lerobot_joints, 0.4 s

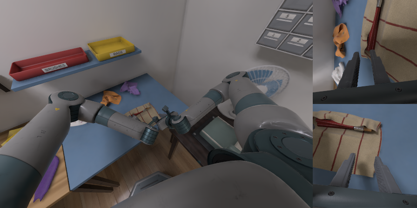R joints 71 50 -119 143 -1 -81 100, 491 -190 48, 71 15 -69, 21 -98 0, 45. L joints 79 -4 -122 116 31 -115 68, 533 -23 64, 81 22 -54, -43 -41 -81, 25. Torso joints 708. Base. Head -23 49. Camera 127 -32 650, 60 -25 -76, -38 -92 0
{"right_j1.pos": 70.7, "right_j2.pos": 49.5, "right_j3.pos": -118.9, "right_j4.pos": 142.8, "right_j5.pos": -1.2, "right_j6.pos": -80.9, "right_j7.pos": 99.9, "right_grip.pos": 35, "left_j1.pos": 78.8, "left_j2.pos": -3.7, "left_j3.pos": -121.8, "left_j4.pos": 115.7, "left_j5.pos": 30.5, "left_j6.pos": -114.9, "left_j7.pos": 68.0, "left_grip.pos": 19, "t1.pos": 708.0, "forward.pos": 0.0, "left.pos": 0.0, "turn_left.pos": 0.0, "pan.pos": -22.6, "tilt.pos": 49.2}

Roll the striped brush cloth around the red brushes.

{"right_j1.pos": 70.6, "right_j2.pos": 49.5, "right_j3.pos": -118.9, "right_j4.pos": 142.7, "right_j5.pos": -1.3, "right_j6.pos": -80.8, "right_j7.pos": 99.9, "right_grip.pos": 35, "left_j1.pos": 79.4, "left_j2.pos": -4.0, "left_j3.pos": -120.5, "left_j4.pos": 118.6, "left_j5.pos": 34.4, "left_j6.pos": -116.2, "left_j7.pos": 84.9, "left_grip.pos": 23, "t1.pos": 708.9, "forward.pos": 0.0, "left.pos": 0.0, "turn_left.pos": 0.0, "pan.pos": -22.6, "tilt.pos": 49.2}
